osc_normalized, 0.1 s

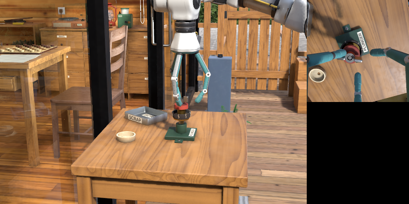R 459 7 940, 0 0 -100, -70 72 0, 57, tips 0 -34 199, 31 18 199, -30 17 199. Camera 224 1271 1296, 25 -93 -27, -97 -25 -2

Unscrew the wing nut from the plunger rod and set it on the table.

[0.006, 0.027, -0.004, 0.000, 0.003, -0.057, 0.33, 0.000, 0.000, 0.000, 0.000, 0.000, 0.000, 0.000, 0.000, 0.000]
